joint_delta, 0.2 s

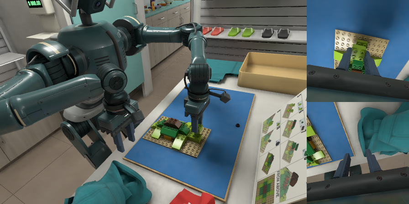R joints 97 67 -91 128 -85 93 -115, 351 -252 142, 1 0 -100, -6 -100 0, 38. L joints 92 7 -99 76 -85 82 66, 486 -21 76, 0 0 -100, -4 -100 0, 30. Torso joints 341. Base. Camera 668 -559 543, -47 70 -53, 86 51 -9

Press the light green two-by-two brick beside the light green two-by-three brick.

R500500500501500500501500 L492485500481497492512470 B500500500
